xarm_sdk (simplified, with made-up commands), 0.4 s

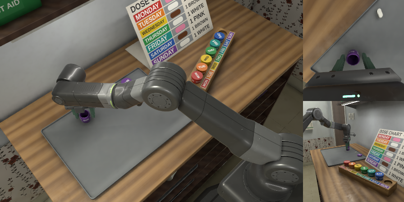R 703 311 876, 0 0 -100, -63 -78 0, 53. Base. Camera 45 540 1856, 44 -39 -81, -68 -74 -2
arm.set_servo_cartesian([703.1, 311.1, 876.4, -179.9, 0.2, -38.7])
arm.set_gripper_position(409)
base.move(0.0, 0.0, 0.0)

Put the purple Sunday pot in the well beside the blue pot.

arm.set_servo_cartesian([703.0, 311.6, 873.2, -179.9, 0.1, -38.7])
arm.set_gripper_position(100)
base.move(0.0, -0.1, 0.0)
